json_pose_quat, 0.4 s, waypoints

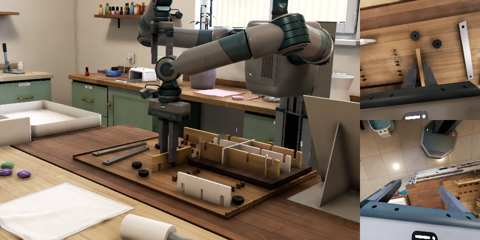R 468 -232 273, 0 0 -100, 0 100 0, 128. L 698 316 48, 0 0 -100, 33 -94 0, 24. Base. Camera 1249 1432 425, -46 -87 -21, -89 46 3
{"right": {"position": [0.468, -0.232, 0.273], "rotation": [0.001, 0.000, -1.000, 0.000], "gripper": 0.128}, "left": {"position": [0.698, 0.316, 0.048], "rotation": [0.002, -0.986, -0.169, 0.001], "gripper": 0.024}, "base": [0.000, 0.000, 0.000]}

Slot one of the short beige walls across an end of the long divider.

{"left": {"position": [0.698, 0.316, 0.046], "rotation": [0.001, -0.986, -0.169, 0.000], "gripper": 0.000}}
